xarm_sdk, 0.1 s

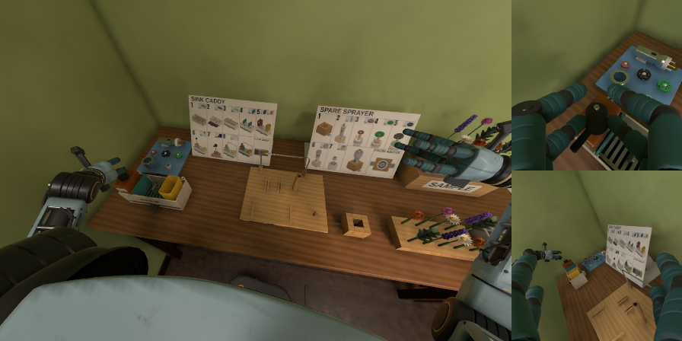R 477 -248 421, 31 95 -7, 86 -31 -41, 112, tips 19 -66 131, 19 66 131, -19 66 131, -19 -66 131. L 344 603 225, 58 58 -57, 70 -71 0, 19, tips 18 18 131, 19 -17 131, -19 -18 131, -19 18 131. Base. Camera 123 19 697, 58 15 -80, 25 -97 0
right.set_servo_cartesian([477.4, -248.5, 420.7, -99.7, -65.3, -9.4])
right.set_gripper_position(850)
right.move_thumb(18.6, -65.9, 131.2)
right.move_index(18.6, 65.7, 131.2)
right.move_middle(-18.6, 65.7, 131.2)
right.move_ring(-18.6, -65.7, 131.2)
left.set_servo_cartesian([343.6, 603.4, 225.5, -179.8, -55.0, 44.7])
left.set_gripper_position(144)
left.move_thumb(18.2, 17.6, 131.2)
left.move_index(18.6, -17.4, 131.2)
left.move_middle(-18.6, -17.9, 130.9)
left.move_ring(-18.6, 18.1, 131.1)
base.move(0.0, 0.0, 0.0)

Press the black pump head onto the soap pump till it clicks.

right.set_servo_cartesian([478.1, -248.1, 420.6, -99.7, -65.3, -9.4])
left.set_servo_cartesian([344.8, 604.5, 225.0, -179.8, -55.0, 44.6])
left.set_gripper_position(142)
left.move_index(18.6, -17.3, 131.2)
left.move_middle(-18.6, -2.9, 125.9)
left.move_ring(-18.6, 4.5, 126.1)
